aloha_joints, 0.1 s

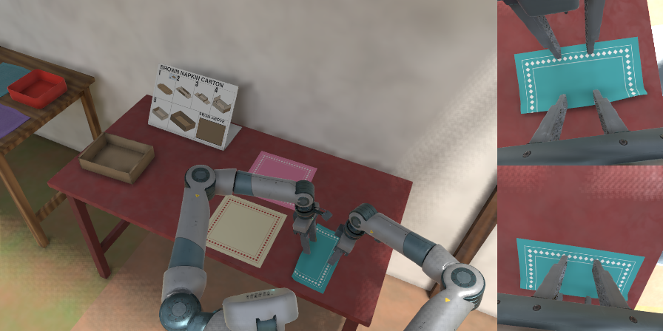R joints 102 22 -103 95 -75 69 -22, 614 -12 843, -1 21 -98, -100 -2 1, 48. L joints 100 31 -99 100 101 -73 -21, 612 83 844, 1 -21 -98, -100 -3 0, 50. Torso joints 551. Base. Camera -310 -153 2158, 62 34 -70, 49 -87 2
[1.737, 0.550, -1.732, 1.749, 1.768, -1.271, -0.374, 0.39, 1.783, 0.380, -1.805, 1.653, -1.305, 1.211, -0.381, 0.37, 0.551, 0.000, 0.000, 0.000]

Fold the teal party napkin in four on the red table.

[1.717, 0.548, -1.756, 1.752, 1.745, -1.239, -0.373, 0.39, 1.767, 0.382, -1.832, 1.663, -1.330, 1.175, -0.374, 0.36, 0.551, 0.000, 0.000, 0.000]
